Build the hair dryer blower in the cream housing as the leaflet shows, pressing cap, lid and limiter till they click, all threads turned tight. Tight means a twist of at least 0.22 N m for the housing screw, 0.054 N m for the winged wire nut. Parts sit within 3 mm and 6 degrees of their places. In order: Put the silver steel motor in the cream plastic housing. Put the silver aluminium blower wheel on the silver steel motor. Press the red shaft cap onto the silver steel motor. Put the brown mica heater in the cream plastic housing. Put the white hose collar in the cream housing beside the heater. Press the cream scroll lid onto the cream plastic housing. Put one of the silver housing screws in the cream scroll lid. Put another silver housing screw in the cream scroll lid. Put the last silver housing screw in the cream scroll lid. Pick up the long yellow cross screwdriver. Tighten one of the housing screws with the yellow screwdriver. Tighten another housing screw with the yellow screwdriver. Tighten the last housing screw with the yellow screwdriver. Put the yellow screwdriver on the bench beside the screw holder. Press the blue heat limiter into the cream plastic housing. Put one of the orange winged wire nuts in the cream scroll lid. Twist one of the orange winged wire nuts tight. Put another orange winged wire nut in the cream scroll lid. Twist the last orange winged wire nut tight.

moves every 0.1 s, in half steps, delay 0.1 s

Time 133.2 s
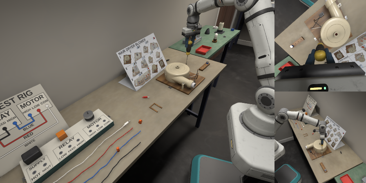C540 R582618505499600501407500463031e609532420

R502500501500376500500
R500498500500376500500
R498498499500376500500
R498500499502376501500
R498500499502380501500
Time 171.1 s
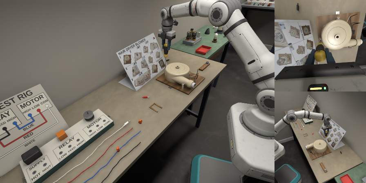C540 R542620505499600501565501424033e589546425

R501504498500622500500
R501504498500624500500
R500504500499626502500
R500504500499626502500
R500504500499626502500
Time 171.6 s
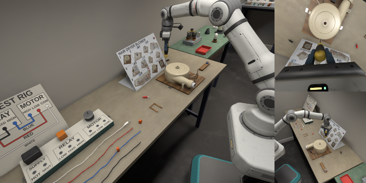C540 R542620505499600501462501408033e589546425

R498504499500626500500
R498504499499626502500
R498504499499626502500
R500504500499626502500
R498504499499626502500
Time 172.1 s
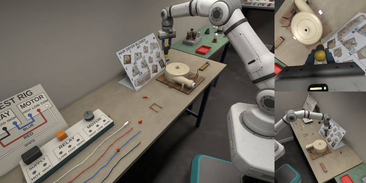C540 R542620505500600501400500494033e589546425

R498504499499626502500
R498504499499626502500
R498504499499626502500
R497504501499626502500
R497504501499626502500
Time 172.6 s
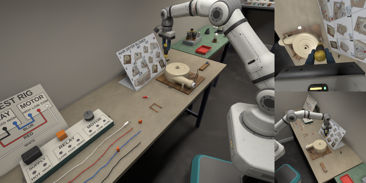C540 R542620505499600501451499587033e589546425

R497504501499626502500
R497504501502626501500
R497504501502616501500
R499496502500576500500
R499490502499522502500
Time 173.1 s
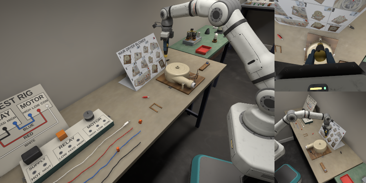C540 R542620505500600500552500585033e588546425

R500490500501456503500
R501494498502406501500
R501498498500382500500
R500498500500378500500
R503498499500376500500
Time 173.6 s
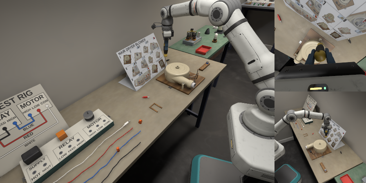C540 R542619505499600500494500600033e589546425

R503498499500376500500
R501500498500376500500
R500500500500376500500
R503498499500376500500
R502498501500376500500
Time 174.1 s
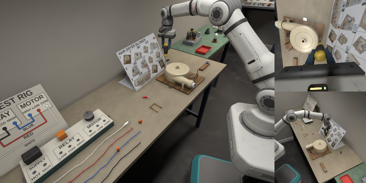C540 R542619505499600500408499538033e589546425

R502500501500376500500
R500500500503376499500
R502498501503376499500
R500498500500376500500
R502500501500376500500
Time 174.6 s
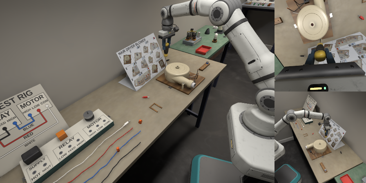C540 R542619505499600501425500434033e589546425

R500500500500376500500
R500498500500374500500
R499498502500374500500
R499500502500376500500
R500500500502380501500
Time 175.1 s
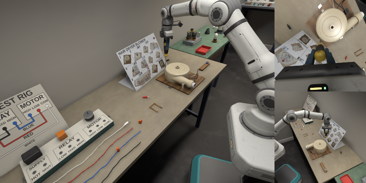C540 R542619505499600500528500404033e589546425

R500498500502400501500
R500498500500426500500
R500498500500460500500
R500500500500484500500
hold
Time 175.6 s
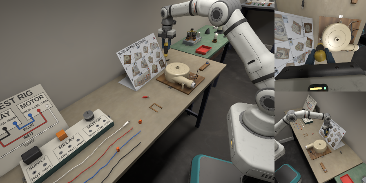C540 R542619505499600500581501442033e589546425

hold
R500508500
R501514498500504500500
R501512498500524500500
R500506500500548500500
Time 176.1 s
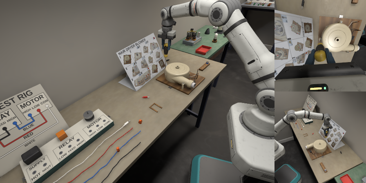C540 R542620505499600501580501440033e589546425

R500506500500580500500
R500506500500604500500
R500506500500616500500
R500506500498618499500
R500506500498618499500
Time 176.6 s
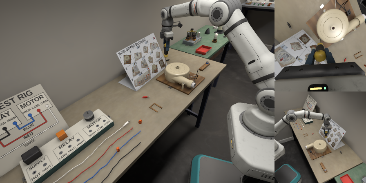C540 R542620505499600501512501401033e589546425

R501506498500618500500
R501506498500618500500
R501506498499616502500
R500506500497618501500
R500506500499612502500
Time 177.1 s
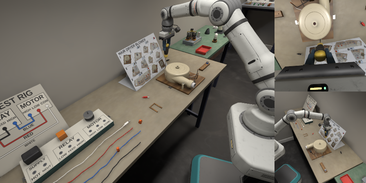C540 R542620505499600501420500440033e589546425

R498508499500586500500
R498508499500556500500
R498508499499540502500
R500508500499538502500
R500508500499538502500
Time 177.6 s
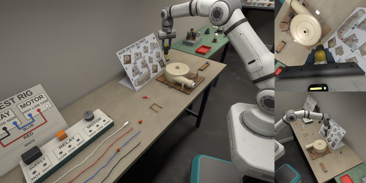C540 R542620504499600501400499497033e589546425

R498508499498536499500
R498508499498536499500
R498508499499536502500
R500508500499538502500
R498508499499538502500
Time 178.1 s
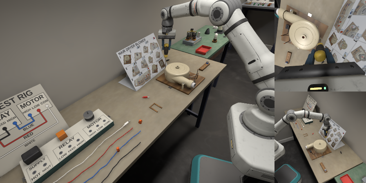C540 R542620504499600501404499529033e589546425

R497508501498536499500
R498508499500536500500
R500508500499536502500
R500508500499536502500
R497508501499538502500
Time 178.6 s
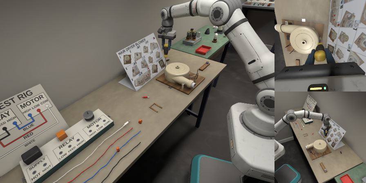C540 R542620504499600501419499558033e589546425

R497508501500538500500
R498508499500536500500
R498508499499536502500
R500508500499538502500
R497508501499538502500
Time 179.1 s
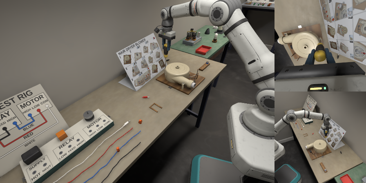C540 R542620504499600501441499581033e589546425

R497508501500530500500
R500500500500494500500
hold
hold
hold
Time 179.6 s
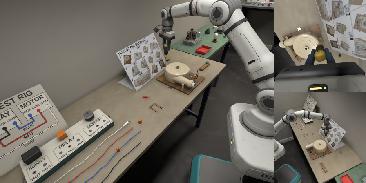C540 R542620504499600501446499584033e589546425

hold
R499504502500510500500
R497508501500518500500
R497508501500514500500
R497508501500506500500
hold
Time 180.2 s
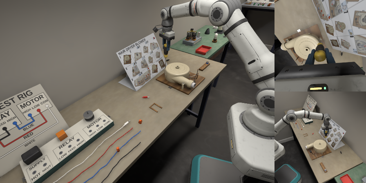C540 R542620504499600501453499588033e589546425

hold
R499504502499488502500
R499500502500476500500
R500500500500480500500
hold
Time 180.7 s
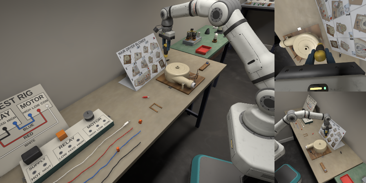C540 R542620505500600500444500583033e589546425

R500500500
hold
R500494500
R501472498501498503500
R502446494503490503500
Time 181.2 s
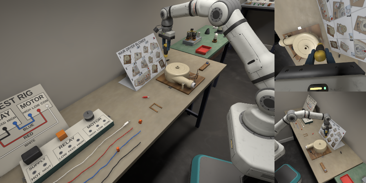C540 R542619505500600500443499582033e589546425

R511432480506458502500
R517434463508422501500
R522454453506400500500
R524474447503392497500
R526490448502390494500
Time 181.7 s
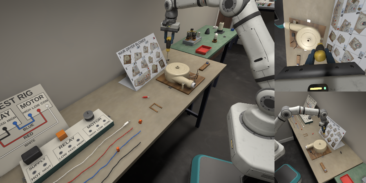C540 R546605497497600505407495538033e594535416

R524492447502390494500
R525494445501390496500
R525496445501390496500
R527498446504390495500
R527498446504390495500
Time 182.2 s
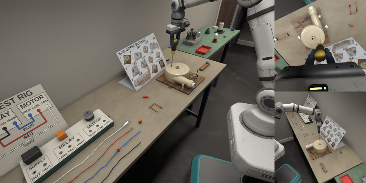C540 R552604483496600504418500443033e600525404

R524500447504390495500
R524504447504390495500
R524506447504390495500
R525506445504390495500
R524510447504390495500
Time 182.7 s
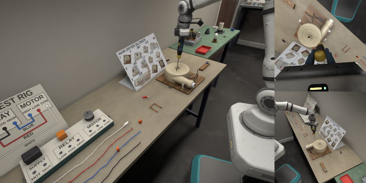C540 R558605469496600506503506400033e607517392

R524518449504392495500
R523528451500398494500
R522538455498408493500
R515546469496438494500
R508546482494470494500
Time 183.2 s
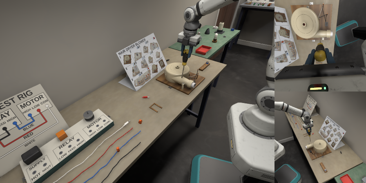C540 R564612456497600504580505440033e611514384

R504530493495490496500
hold
hold
R500498500
hold
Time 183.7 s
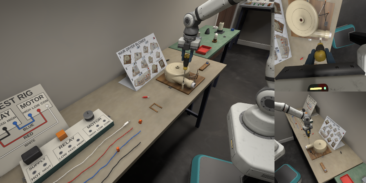C540 R565617455499600501584501446033e610514385

hold
R500500500
hold
R498500499
hold
hold
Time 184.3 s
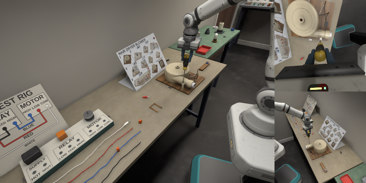C540 R565618455499600501584501446033e610515386

hold
R502502501
R504502501
R504502501501500498500
hold
R500506500
R500512500500504500500
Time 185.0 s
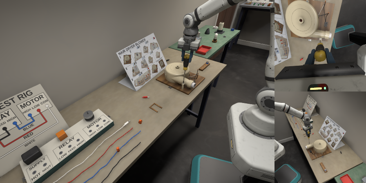C540 R565618455500600501584501446033e610515386

R500510500500524500500
R500508500500548500500
R500508500500578500500
R500508500499602502500
R502506501499614502500
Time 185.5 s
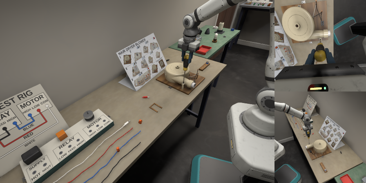C540 R565619455500600501563501422033e609515386

R500506500499618502500
R500506500500618500500
R498506499500618500500
R500506500499616502500
R500506500499616502500
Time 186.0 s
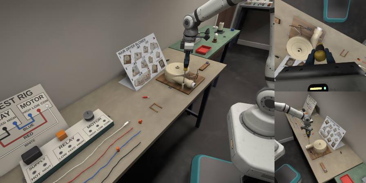C540 R565619455500600501465501406033e609515386

R498506499499618502500
R498506499500618500500
R498506499502618501500
R498506499501618503500
R498506499501616503500
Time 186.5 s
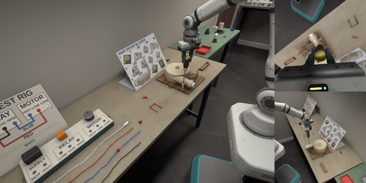C540 R565619454500600500401500483033e609515386

R497504501501608503500
R497498501500570500500
R499492502500522500500
R500490500501460503500
R502492501501412503500
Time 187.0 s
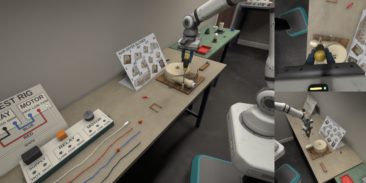C540 R565619454500600500414500552033e610515386

R502498501500388500500
R499500502501386498500
R500500500501384498500
R500498500500384500500
R502498501498384499500
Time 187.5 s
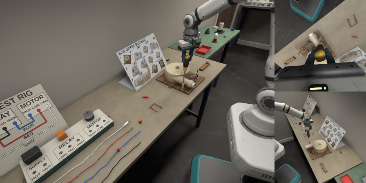C540 R565618455499600501407500463033e610514386

R501500503500384500500
R500500500501384498500
R500500500501384498500
R497500501500384500500
R499500502500384500500
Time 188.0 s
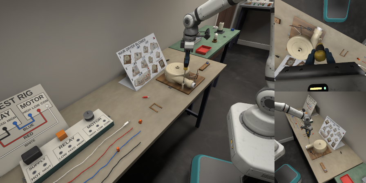C540 R565618455500600501485501401033e610515386

R500498500500384500500
R501498498500388500500
R500498500500408500500
R500500500500432500500
R500500500500462500500
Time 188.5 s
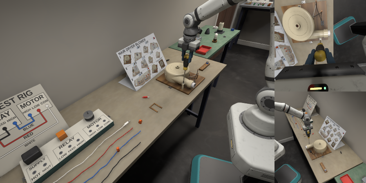C540 R565618455500600501574501433033e610515386

hold
hold
hold
R500498500500500500500
R500500500
R500506500
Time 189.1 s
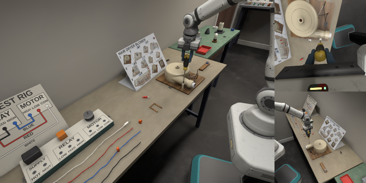C540 R565618455499600501584501446033e610515386

R500512500500504500500
R499510502500526500500
R500504500500554500500
R502506501500586500500
R502506501502610501500
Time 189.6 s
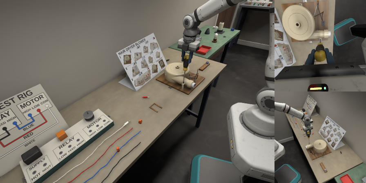C540 R565619455500600501568501426033e609515387

R502506501500622500500
R500506500500626500500
R500506500500626500500
R501506498502626501500
R501506498500626500500
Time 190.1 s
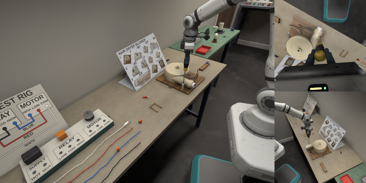C540 R565619455500600501466501406033e609515387

R500506500500626500500
R498506499500626500500
R499506497500626500500
R498506499501626503500
R498506499501626503500
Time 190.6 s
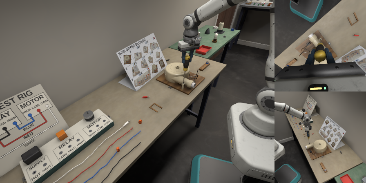C540 R565619454500600501401500490033e609515386

R498506499499624502500
R497506501499624502500
R497506501501626503500
R497506501502626501500
R497506501502626501500
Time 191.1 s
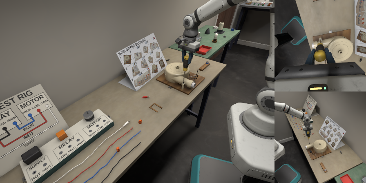C540 R565620454500600501447499585033e609515386

R497506503501626503500
R499506504501626503500
R499504504502618501500
R499498502502576501500
R499490502502528501500
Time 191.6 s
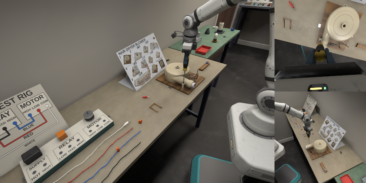C540 R565620454500600500549500587033e609515387

R500490500502490501500
R500494500500470500500
R500498500500460500500
R500498500500458500500
R501500498500458500500
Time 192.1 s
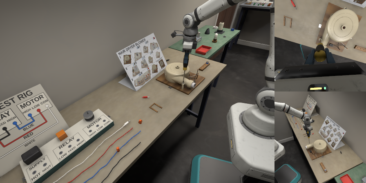C540 R565618455499600501533499594033e610515386

R501500498500454500500
R500500500500426500500
R500498500498396499500
R503498499498380499500
R503500499500378500500
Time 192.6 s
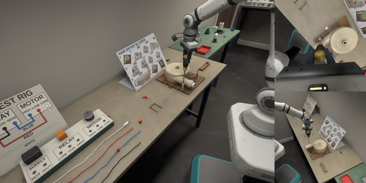C540 R565618454499600501467499594033e610515386

R503500499500376500500
R502500501500376500500
R502500501501376498500
R502500501501376498500
R502498501500376500500
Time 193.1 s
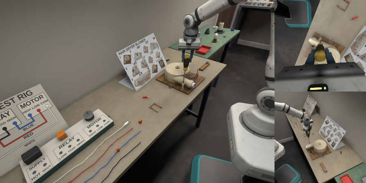C540 R565618454500600501401499512033e610514386

R501498503498376499500
R501498503500376500500
R499500502500376500500
R500500500501376498500
R499500502501376498500
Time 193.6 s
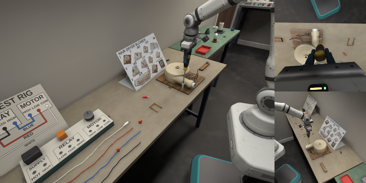C540 R565618455499600501445500416033e610515386

R499498502500376500500
R500498500500376500500
R500500500500374500500
R498500499500378500500
R497500501500400500500
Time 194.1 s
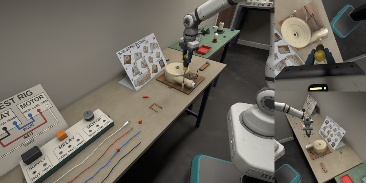C540 R565618455499600501552501415033e610515386

R500498500500426500500
R500498500500460500500
R500498500500486500500
R500500500
hold
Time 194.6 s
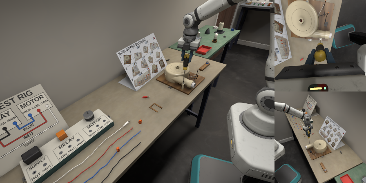C540 R565618455499600501584501446033e610515386

R500500500500500500500
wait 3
R501500498
R501500498500498500500
hold
hold
R502506501
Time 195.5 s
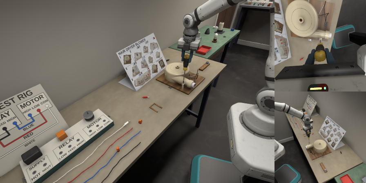C540 R565618455499600501585501447033e610515386

R502512501500506500500
R502510501500526500500
R500504500500554500500
R500504500500586500500
R500504500500610500500
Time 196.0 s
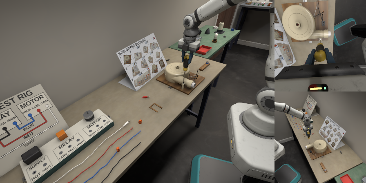C540 R565620455499600501568501426033e609515387

R500504500500622500500
R501504498500626500500
R501504498500626500500
R501504498500626500500
R501504498500626500500
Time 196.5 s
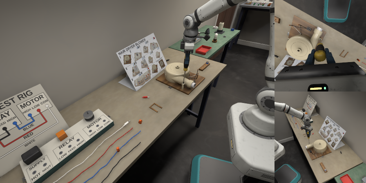C540 R565620455500600501466501406033e610515386

R501504498500626500500
R501504498500624500500
R498504499499624502500
R498504499499626502500
R498504499500626500500
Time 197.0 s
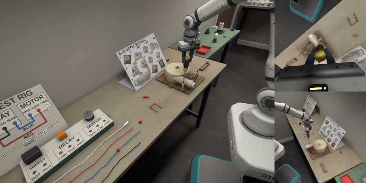C540 R565620454500600501401500489033e610515386

R498504499502626501500
R498504499502626501500
R497504501501626503500
R497504501499626502500
R497504501499626502500
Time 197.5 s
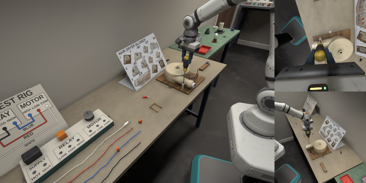C540 R565620454500600501447499585033e609515386

R497504501502626501500
R499504502502626501500
R499504504502618501500
R499496502500576500500
R499490502500522500500
